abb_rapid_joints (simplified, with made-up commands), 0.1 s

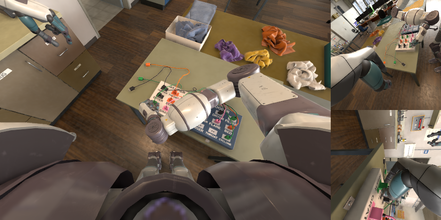R joints 66 20 -120 130 -22 -100 41, 381 70 70, 72 -34 -60, 47 88 7, 8, tips 20 39 152, 23 78 155, 9 56 79. L joints 47 74 -25 100 110 -85 -55, 554 462 352, 0 1 -100, -26 96 1, 19, tips 21 -31 153, 22 -86 155, 9 -55 93. Torso joints 562. Base. Head 0 69. Camera 92 0 696, 36 0 -93, 0 -100 0
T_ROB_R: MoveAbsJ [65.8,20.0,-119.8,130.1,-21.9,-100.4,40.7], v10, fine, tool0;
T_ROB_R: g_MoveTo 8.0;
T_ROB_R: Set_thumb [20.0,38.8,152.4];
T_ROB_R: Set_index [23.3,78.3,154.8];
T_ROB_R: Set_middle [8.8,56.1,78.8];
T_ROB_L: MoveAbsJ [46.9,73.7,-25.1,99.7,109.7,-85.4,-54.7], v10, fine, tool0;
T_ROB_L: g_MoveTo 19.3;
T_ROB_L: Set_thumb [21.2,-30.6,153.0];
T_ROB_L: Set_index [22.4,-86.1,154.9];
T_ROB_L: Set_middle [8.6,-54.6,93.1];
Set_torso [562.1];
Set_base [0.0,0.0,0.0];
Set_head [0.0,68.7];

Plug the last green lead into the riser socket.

T_ROB_R: MoveAbsJ [65.9,20.1,-119.8,130.1,-21.6,-100.3,40.5], v30, fine, tool0;
T_ROB_R: g_MoveTo 7.9;
T_ROB_R: Set_thumb [20.0,37.8,152.4];
T_ROB_R: Set_middle [8.8,56.2,78.8];
T_ROB_L: MoveAbsJ [47.1,73.7,-25.1,99.7,109.7,-85.5,-54.6], v20, fine, tool0;
T_ROB_L: g_MoveTo 19.8;
T_ROB_L: Set_thumb [21.3,-29.7,153.6];
T_ROB_L: Set_index [22.2,-85.8,154.8];
T_ROB_L: Set_middle [8.5,-54.7,93.3];
